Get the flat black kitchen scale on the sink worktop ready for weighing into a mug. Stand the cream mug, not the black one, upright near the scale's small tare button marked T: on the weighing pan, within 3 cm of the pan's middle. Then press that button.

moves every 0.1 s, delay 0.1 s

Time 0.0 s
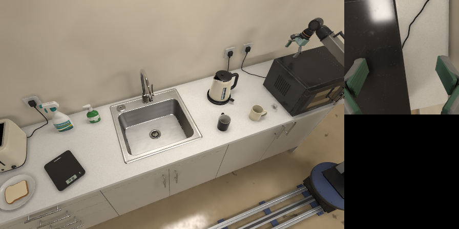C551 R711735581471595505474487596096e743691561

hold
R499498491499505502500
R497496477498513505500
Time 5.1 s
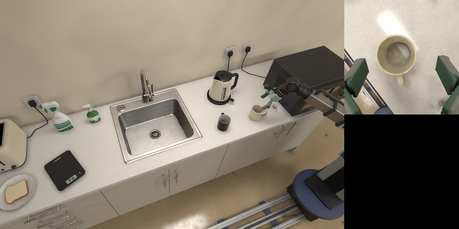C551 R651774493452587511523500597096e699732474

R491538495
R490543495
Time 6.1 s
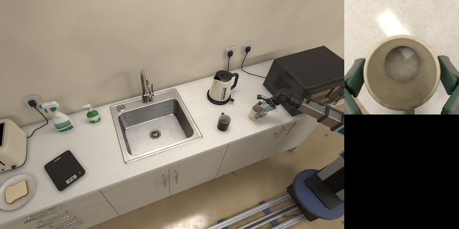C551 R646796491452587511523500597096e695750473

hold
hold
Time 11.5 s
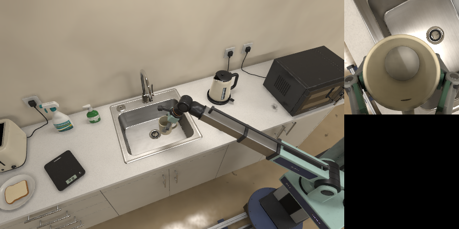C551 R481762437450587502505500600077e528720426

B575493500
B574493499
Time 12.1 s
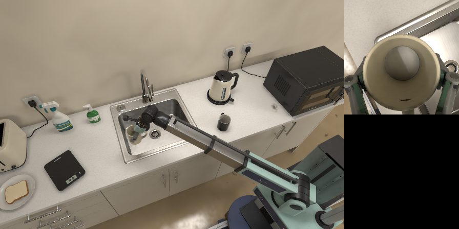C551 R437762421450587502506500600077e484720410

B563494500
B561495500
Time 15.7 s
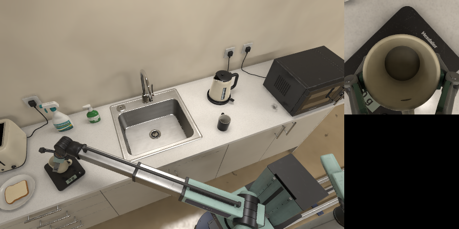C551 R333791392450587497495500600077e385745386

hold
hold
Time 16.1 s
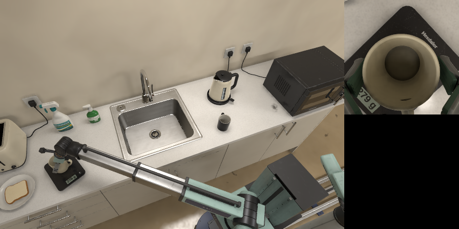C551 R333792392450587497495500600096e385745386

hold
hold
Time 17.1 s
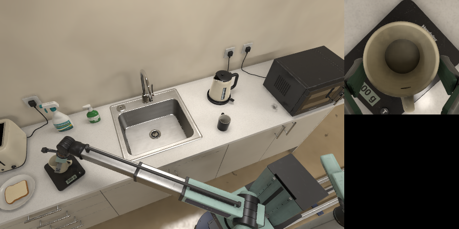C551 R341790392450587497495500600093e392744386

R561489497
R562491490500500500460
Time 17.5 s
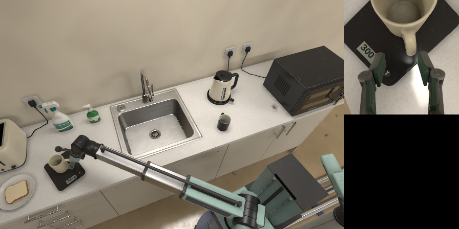C551 R361787390450586497495500600025e413742383

R536512476500500501474
R521518485
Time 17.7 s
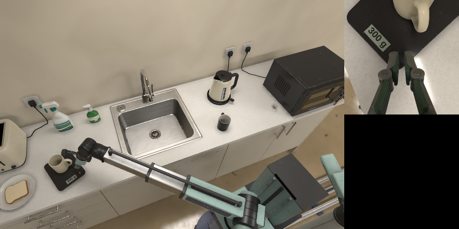C551 R369788385449586497495500600000e421743379

R509516494
hold
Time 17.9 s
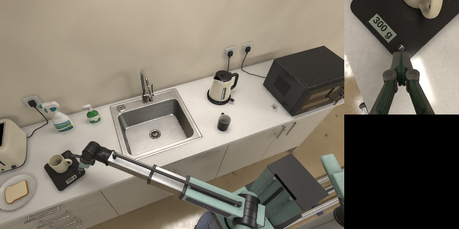C551 R371792384449586497496500600000e423746377

hold
hold
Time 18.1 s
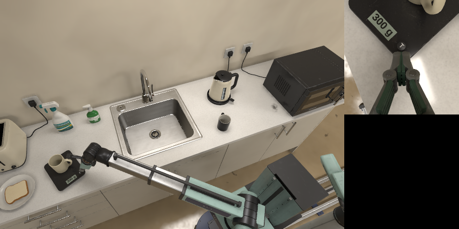C551 R371792384449586497495500600000e423747377

hold
R491506499
R483512499
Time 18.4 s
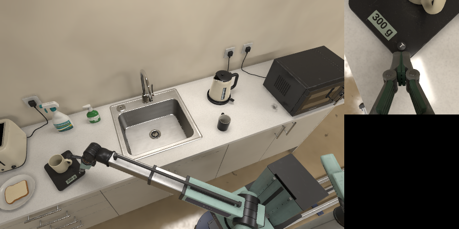C551 R370792384449586497495500600000e423747377

R478517499
R479517499
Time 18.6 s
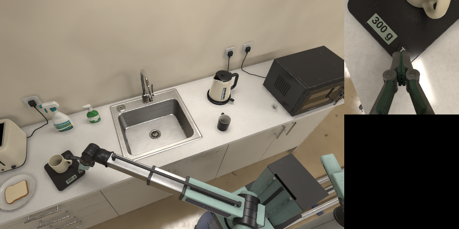C551 R367795383449586497495500600000e419749377

R486515499
R492514499
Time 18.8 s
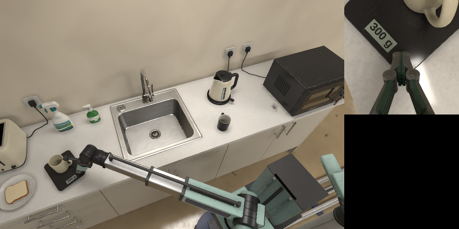C551 R364798383449586497495500600000e416752377

R497513500
R499512500
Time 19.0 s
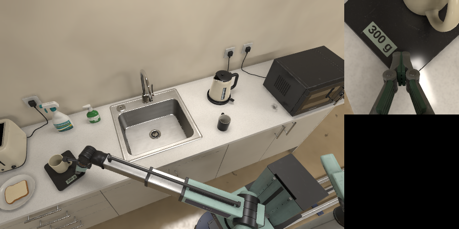C551 R363800383449586497495500600000e415754377

R500509500
R500505500
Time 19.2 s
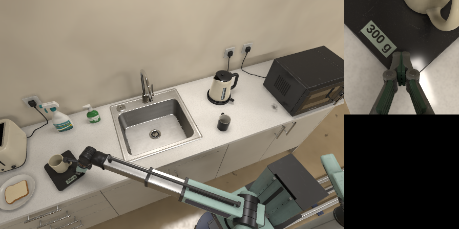C551 R363801383449586497495500600000e415755377

hold
hold
R501491500
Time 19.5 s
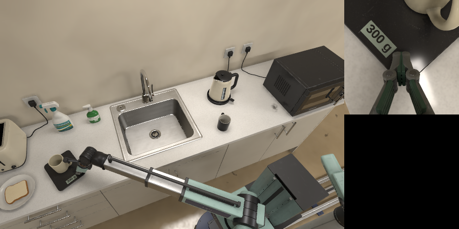C551 R363801383448586497495500600000e416755377

R503477500500500499517
R506461500
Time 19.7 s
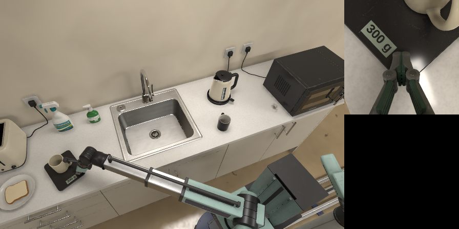C551 R363799383449586497495500600000e416753377

R508451501500500500540
R510446501500500500540
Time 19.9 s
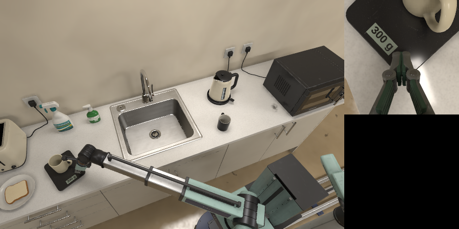C551 R364791383449586497495500600016e417746377

R510443501500500500540
R511441500500500500540
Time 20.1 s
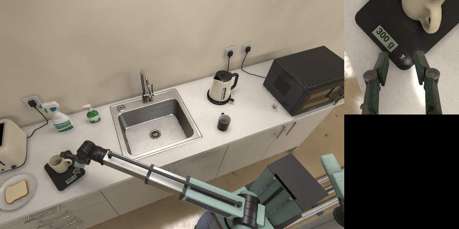C551 R366782383449586498495500600054e418737377

R510442500500500500540
R509450500500500500523
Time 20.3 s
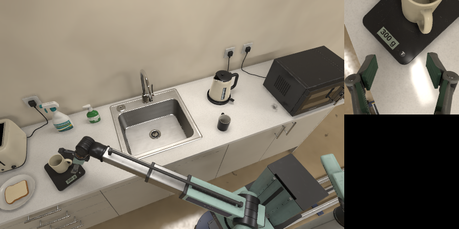C551 R368772383449586498496500600094e420729377

R507461500
R504477501
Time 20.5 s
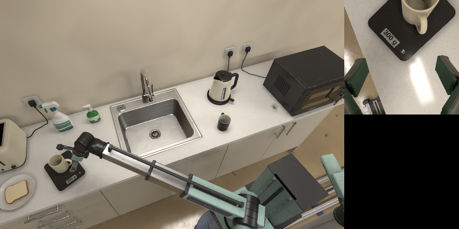C551 R369764383449586498496500600095e421722377

hold
hold
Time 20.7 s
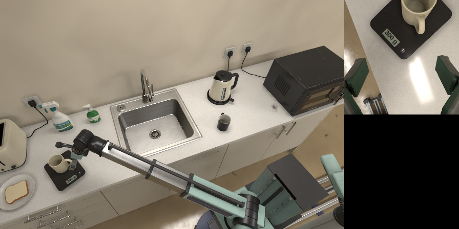C551 R370762384449586498496500600095e421720377

hold
hold
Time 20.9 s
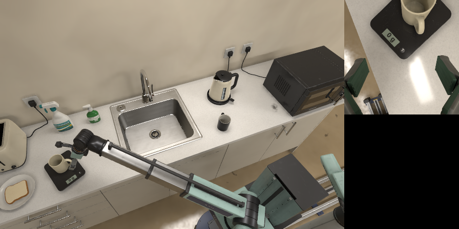C551 R370761384449586498496500600095e421720377

hold
hold
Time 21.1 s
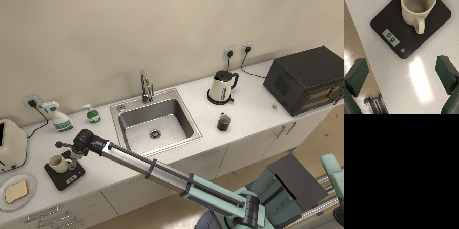C551 R370761384449586498496500600095e421720377

hold
hold
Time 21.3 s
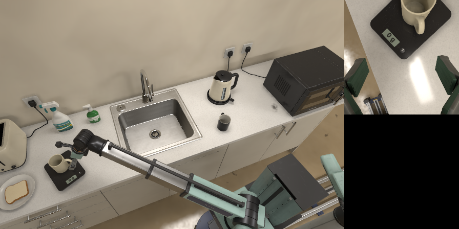C551 R370761384449586498496500600095e421720377

hold
hold
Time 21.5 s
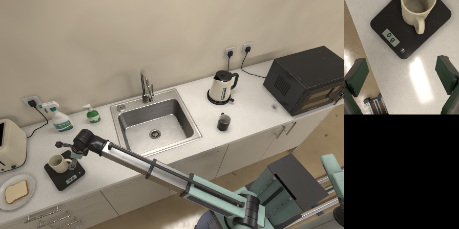C551 R370761384449586498496500600095e421720377

done
